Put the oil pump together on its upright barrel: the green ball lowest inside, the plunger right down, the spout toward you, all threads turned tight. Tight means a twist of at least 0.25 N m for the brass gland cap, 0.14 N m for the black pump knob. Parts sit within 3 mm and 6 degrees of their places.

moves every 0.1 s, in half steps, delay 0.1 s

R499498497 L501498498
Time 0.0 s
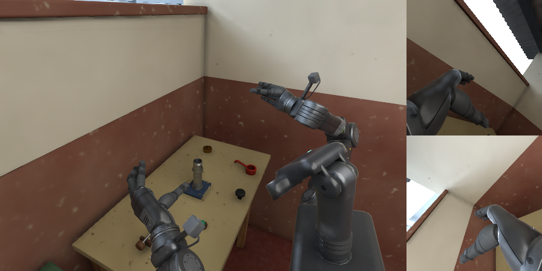C529 R550558455411491545544510589096t515488623i521606624m504606625r487607622l472604602e636601446 L478586363516502599591538484096t515512623i521394624m504394625r487393622l472396602e492584237

R502492497 L501494498
R505480496e505484499 L504482498e501492498
R508466495502500501500e508468498 L505464496502500501500e500480496
R508454495e513450494 L506450494e503466495
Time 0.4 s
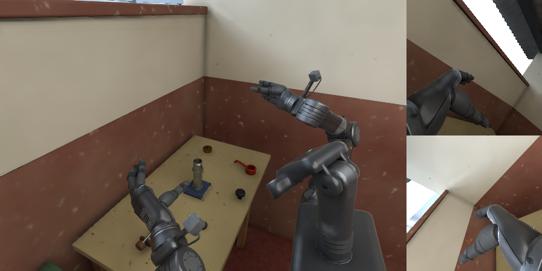C529 R550556455411491545544510589096t515488623i521606624m504606625r487607622l472604602e636600446 L478584363517502599591538484096t515512623i521394624m504394625r487393622l472396602e492584237

R505446496e515438491 L505444496e507458497
R502440497500500500500e514432488 L502440497499500502500e509454496
R499444497e513436489 L499446497e508456498
R498452499e511444493 L498454499500500500500e505460499
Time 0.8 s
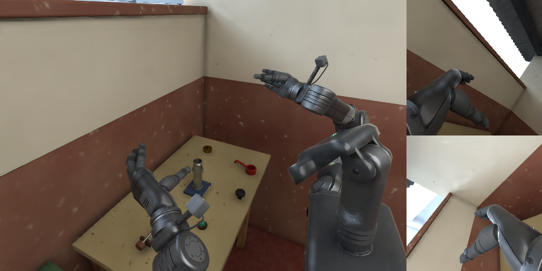C529 R552545454411490545544510589096t515488623i521606624m504606625r487607622l472604602e639588444 L479572363516502599591539484096t515512623i521394624m504394625r487393622l472396602e494576236

R497456501e511446493 L498458499e504460500
R498454499e511444493 L497456501e504458500
R498456499e509444494 L497456498e504460500
R497458498e508446495 L498458499e504460500
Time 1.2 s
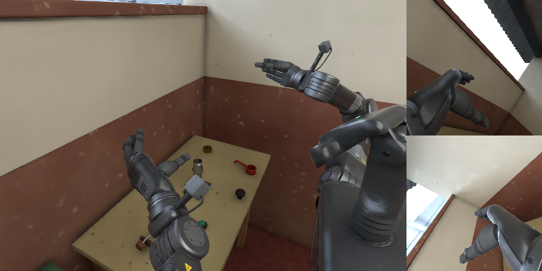C529 R552536454411490545544509589096t515488623i521606624m504606625r487607622l472604602e642576442 L479564363517502599591539484096t515512623i521394624m504394625r487393622l472396602e495567236

R496458500e507448497 L497458498e504462500
R496456500e507448497 L496458500e502462501
R496454500e505446496 L496458500e502460501
R495454501e505446496 L495458501e502460501
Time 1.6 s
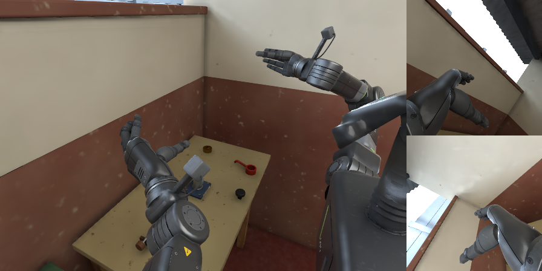C529 R551529455411490545544509589096t515488623i521606624m504606625r487607622l472604602e643566442 L479556363517502599591539484096t515512623i521394624m504394625r487393622l472396602e495560236

R495460501498500499500e503452499 L495462501499500497500e499464502
R495474501e500462504 L496474500e497472501
R496488500e499480506 L496488500e496488500
R496498500 Le496500500
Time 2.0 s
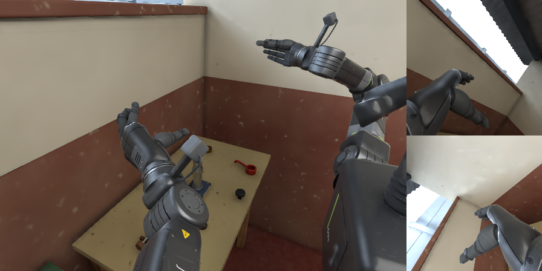C529 R551521455411491545544510589096t515488623i521606624m504606625r487607622l472604602e644556441 L478549363517502599591538484096t515512623i521394624m504394625r487393622l472396602e495553236

hold
hold
hold
hold
B500498500
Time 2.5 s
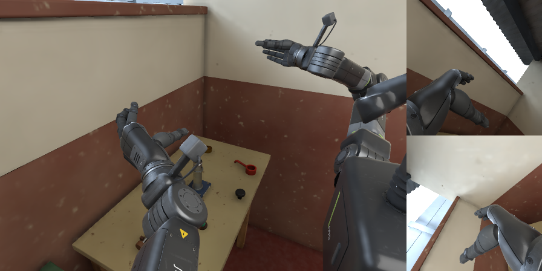C529 R550521455411491545544510589096t515488623i521606624m504606625r487607622l472604602e643555442 L478549363517502599591538484096t515512623i521394624m504394625r487393622l472396602e495553236

B498491500
B496481500
B494469500
B492459500
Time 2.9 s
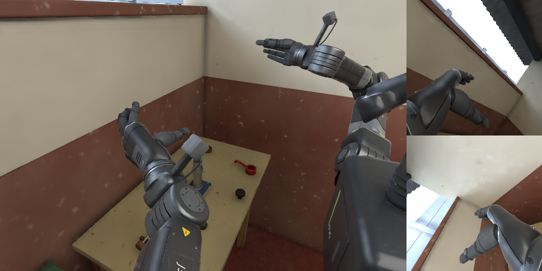C529 R551521457411491545544509589096t515488623i521606624m504606625r487607622l472604602e646555445 L479549365517501599591538484096t515512623i521394624m504394625r487393622l472396602e497553239

B491451500
B490446500
B489444500
B489444500
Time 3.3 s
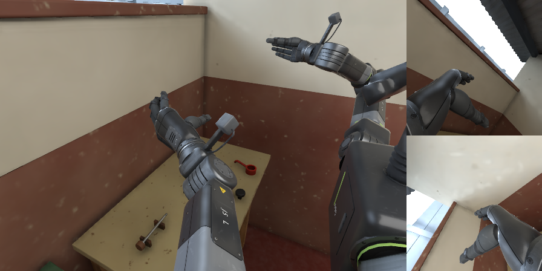C529 R565521476411491545544510589096t515488623i521606624m504606625r487607622l472604602e657556462 L492549384517502599591538484096t515512623i521394624m504394625r487393622l472396602e509552257

B490448500
B491453500
B493461500
B494470500
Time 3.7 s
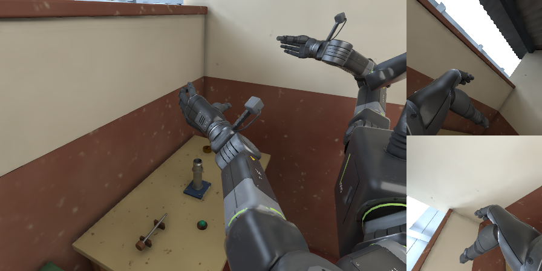C529 R577521493411491545544510589096t515488623i521606624m504606625r487607622l472604602e671555481 L505549401517502599591538484096t515512623i521394624m504394625r487393622l472396602e523553275

B496481500
hold
R493496493
hold
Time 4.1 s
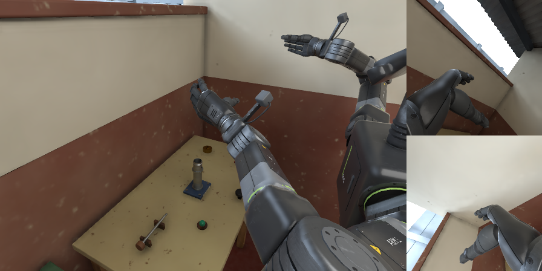C529 R584521503411490545544510589096t515488623i521606624m504606625r487607622l472604602e676554488 L512549411517502599591538484096t515512623i521394624m504394625r487393622l472396602e528553282

hold
hold
hold
hold
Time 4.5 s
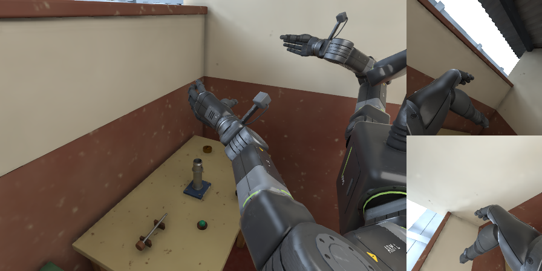C529 R583521501411491545544510589096t515488623i521606624m504606625r487607622l472604602e676555489 L511549410517502599591538484096t515512623i521394624m504394625r487393622l472396602e528553283

hold
hold
hold
hold
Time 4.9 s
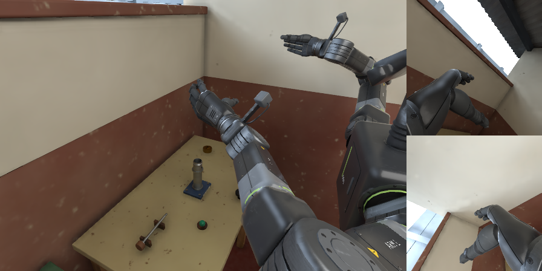C529 R583521502411491545544510589096t515488623i521606624m504606625r487607622l472604602e676555489 L511549410517502599591538484096t515512623i521394624m504394625r487393622l472396602e528553283

hold
R499502502
R500506507498500499500
R501516514496498500500
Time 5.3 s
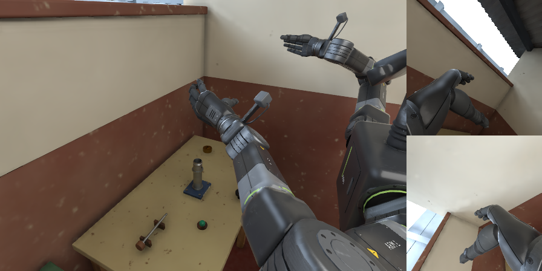C529 R583521502411491545544510589096t515488623i521606624m504606625r487607622l472604602e676555489 L511549410517502599591538484096t515512623i521394624m504394625r487393622l472396602e528553283

R498526522491496499500e501536514
R494538529489494498500e502544515
R489548533489492495500e497556520
R479560531487488494500e486570527
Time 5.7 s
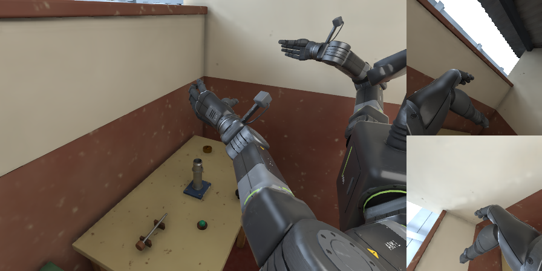C529 R583527507410494543542515590096t515488623i521606624m504606625r487607622l472604602e676562491 L511549410517502599591538484096t515512623i521394624m504394625r487393622l472396602e528553283

R466570526486484492500e475578529
R448578515485480491500e464582532
R431582502486474489500e455582528
R414584483488468488500e438582528 Le501498498
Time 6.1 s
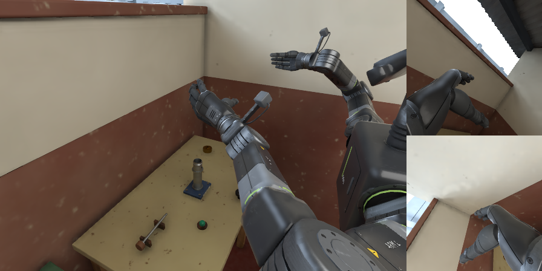C529 R575542511405503532531522592096t515488623i521606624m504606625r487607622l472604602e672577497 L511549410517502599591538484096t515512623i521394624m504394625r487393622l472396602e528553283

R399582462494462487500e423580526
R386580437498458485500e411570523
R379584422501454479500e406558515
R379588407505454477500e409548510
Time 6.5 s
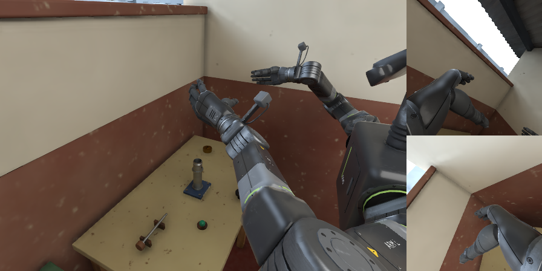C529 R554560502401514505509524597096t515488623i521606624m504606625r487607622l472604602e657593502 L511549410517502599591538484096t515512623i521394624m504394625r487393622l472396602e528552283

R383594396510452476500e409542503
R394592386512452477500e416534500
R404592373515450476500e416528496
R419584368517452480500e419520491
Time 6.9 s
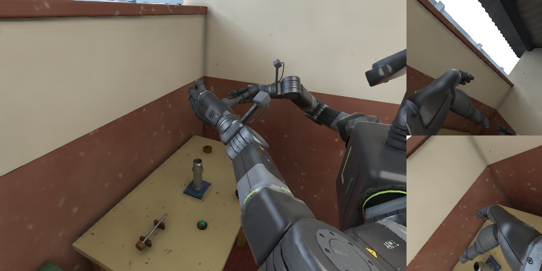C529 R532579479408530475479518596096t515488623i521606624m504606625r487607622l472604602e638602503 L511549410517502599591538484096t515512623i521394624m504394625r487393622l472396602e528552283

R432580362520452482500e421516487
R446574366521454485500e425510485
R459568372521456485500e429506485
R471564382520460486500e437504485
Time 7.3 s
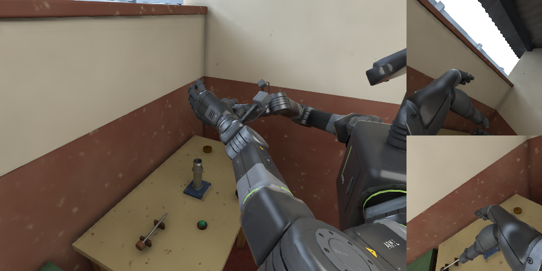C529 R519596451425546452451509586096t515488623i521606624m504606625r487607622l472604602e622605501 L510549410517502599591538484096t515512623i521394624m504394625r487393622l472396602e528552283

R483556394520464491500e445500483
R491548408519468493500e453498485
R497538423515472495500e462496486
R500530442512478496500e470498488
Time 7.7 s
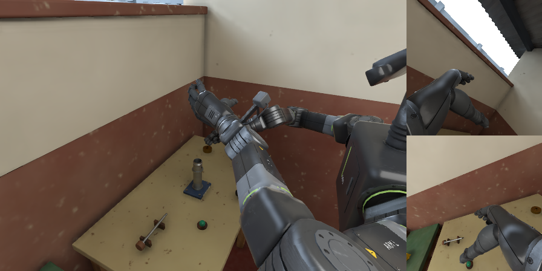C529 R516607430441558443431502573096t515488623i521606624m504606625r487607622l472604602e610605497 L510549410517502599591538484096t515512623i521394624m504394625r487393622l472396602e528552283

R502520459508486498500e479498492
R503512476504492498500
hold
hold
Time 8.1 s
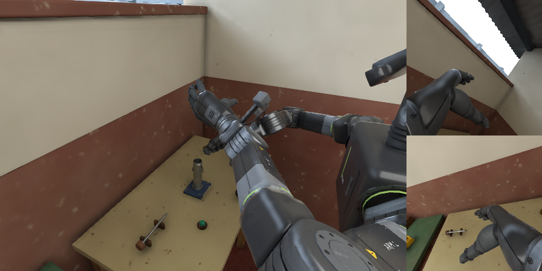C529 R516612423448561441425500566096t515488623i521606624m504606625r487607622l472604602e605605495 L510549410517502599591538484096t515512623i521394624m504394625r487393622l472396602e528552283

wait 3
R503496499
hold
R503496499
hold
hold
Rm500499500
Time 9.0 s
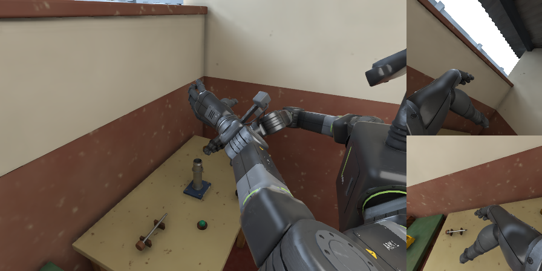C529 R516611423448561441425500566096t515488623i521606624m504606625r487607622l472604602e605605496 L510549410517502599591538484096t515512623i521394624m504394625r487393622l472396602e528552283

Ri498500500m500485500r500492501l500499501
Ri496500500m500453485r500462496l502480507
Ri495500500m501445465r502437471l505448498
Rm502459453r502447450l507438471
Ri498500500m502483465r502475452l505460452
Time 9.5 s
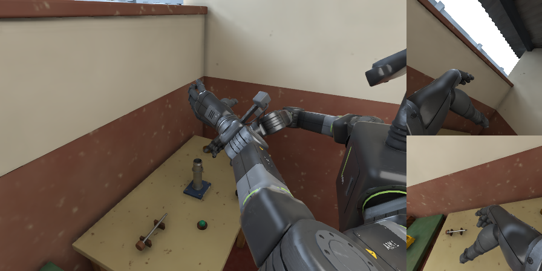C529 R516611423448561441425500566080t515488623i517606624m504560610r487565615l474579609e605605496 L510549410517502599591538484096t515512623i521394624m504394625r487393622l472396602e528552283

Rr501496474l502487464
Rl500500483
Rr500500498
R501504498502498501500t500505501i500495501r500500498l500501497
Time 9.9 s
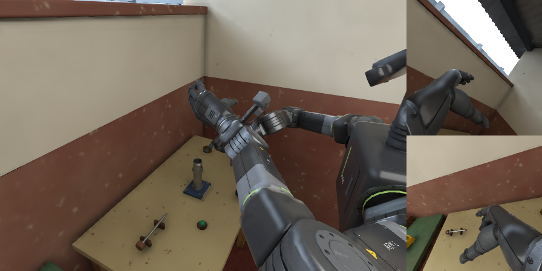C529 R516611423448561441425500566072t515488623i515605624m506543575r490540568l478538563e605605496 L510549410517502599591538484096t515512623i521394624m504394625r487393622l472396602e528552283

R498518496t500511502i500489502
R494544494501494498500t500512501i500488501
R488574488501488498500t500513500i500487500
R485600486504486498500t500510500i500489500e512544491
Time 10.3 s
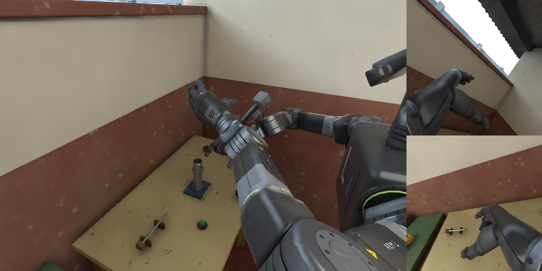C529 R516615422449562440424500565056t515498625i515595626m506543575r490540566l478539560e605607495 L510549410517502599591538484096t515512623i521394624m504394625r487393622l472396602e528552283

R482616484504484498500t500510500i500495500e510548487
R480622483504482498500t500505500i500495500e506548483
R480626483504482498500t500504500e504550479
R480620483504482498500t500507500i500491500m500500499l501500499e497544477
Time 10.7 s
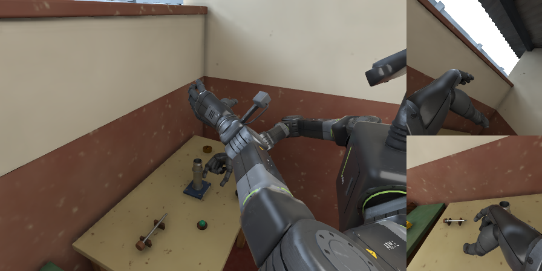C529 R512637419458564436417500556039t515510625i516585625m506543575r490540566l478539560e607616493 L510549410517502599591538484096t515512623i521394624m504394625r487393622l472396602e528552283

R482612484504484498500t499500500i500499500l501500500e494540475
R487590487503488499500t500505500i500494500e492532479
R492562490503492499500t500498500i500503500e493522484
R496534495502496501500e496512491
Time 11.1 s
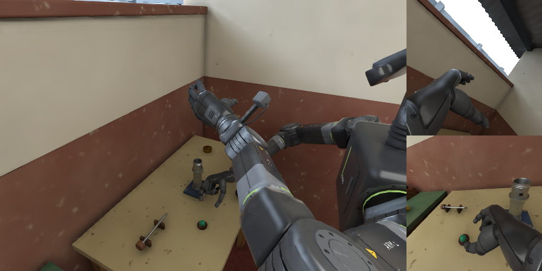C529 R508660415466567434411500546033t515513625i515579625m506543574r490540566l479539559e606624488 L510549410517502599591538484096t515512623i521394624m504394625r487393622l472396602e528552283

R498512499
R502502501500500500500
R502498501
hold
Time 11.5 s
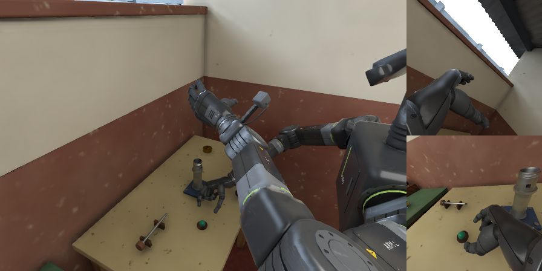C529 R508665415467567433410500544036t515512625i515582625m506543574r490540566l479539560e606625487 L510549410517502599591538484096t515512623i521394624m504394625r487393622l472396602e528552283

hold
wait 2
R500504493t500505500i500495500
R495510485
R491522473t500505500i500495500
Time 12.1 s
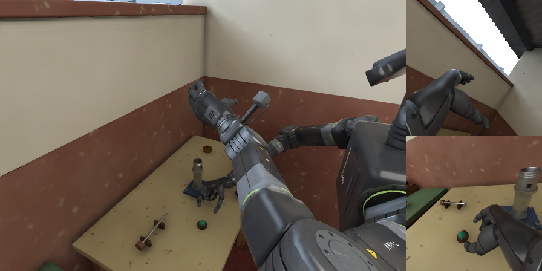C529 R507666414467567433410500544032t515514625i515579626m506543574r490540566l479539560e605626487 L510549410517502599591538484096t515512623i521394624m504394625r487393622l472396602e528552283

R487530464t500504500i500495500
R486534461t500504500i500495500
R487530464t500504500i500495500
R490520475t500505500i500495500
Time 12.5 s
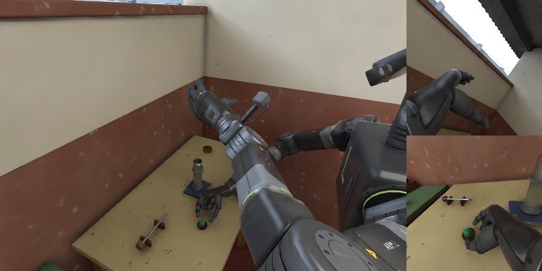C529 R505672407467567433410500544024t515519625i516573626m506543574r490540566l479539560e602631481 L510549410517502599591538484096t515512623i521394624m504394625r487393622l472396602e528552283

R494514482t500505500i500495500
Rt499505500i499495500
R499500497t499505500i499495500
Rt500505500i500494500
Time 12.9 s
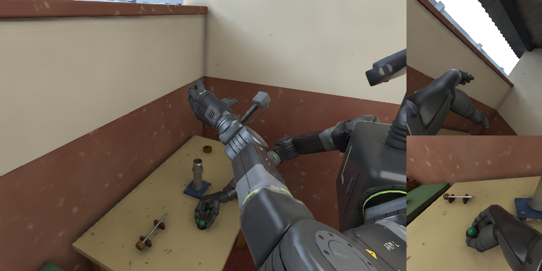C529 R503675404467567433410500544015t515525625i515567626m506543574r490540566l479539560e600634477 L510549410517502599591538484096t515512623i521394624m504394625r487393622l472396602e528552283

Rt500506500i500494500
Rt500506500i500498500
Rt500503499i501495499
Rt500507497i501491497m500500499r500501499l500500499
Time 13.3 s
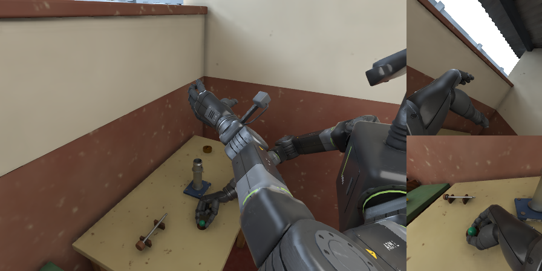C529 R503674404467567433410500544010t515529625i515565626m506543574r490540566l479539560e600634477 L510549410517502599591538484096t515512623i521394624m504394625r487393622l472396602e528552283

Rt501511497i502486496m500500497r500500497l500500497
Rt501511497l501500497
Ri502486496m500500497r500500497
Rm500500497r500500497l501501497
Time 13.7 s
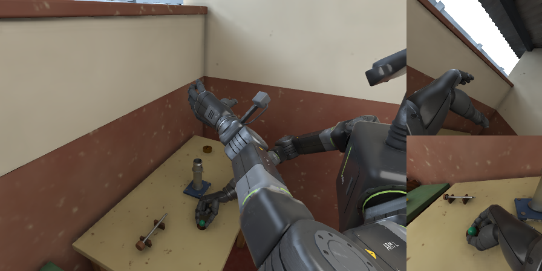C529 R503674404467567433410500544009t515529624i515564626m506543571r490540563l479539557e600634477 L510549410517502599591538484096t515512623i521394624m504394625r487393622l472396602e528552283

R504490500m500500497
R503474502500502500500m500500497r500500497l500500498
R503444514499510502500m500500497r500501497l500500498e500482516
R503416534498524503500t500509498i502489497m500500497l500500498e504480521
